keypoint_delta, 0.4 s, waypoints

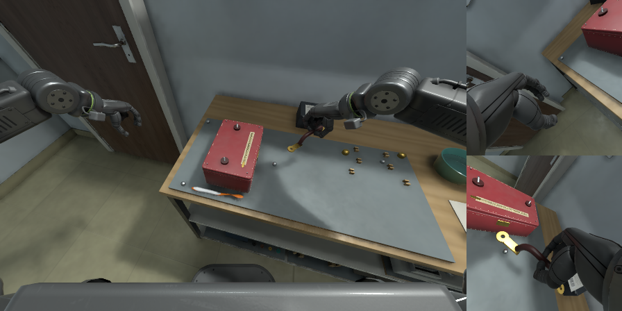R 236 356 365, 0 100 0, -60 0 80, 3, tips 16 27 91, 15 47 92, 5 37 56, -8 34 50, -18 34 45. L -320 362 393, 0 100 0, -35 0 -94, 36, tips 13 -15 104, 20 -63 106, 5 -63 105, -8 -34 55, -18 -32 50. Base. Head 0 52. Camera 1307, 0 79 61, 100 0 0

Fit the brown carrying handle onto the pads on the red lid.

R337499517500501509495500490t501504499i501497498m500500500r500500500l500500500 L500500500498500496501500504t500500500i500500500m500501500r500500500l501500499 B500500500
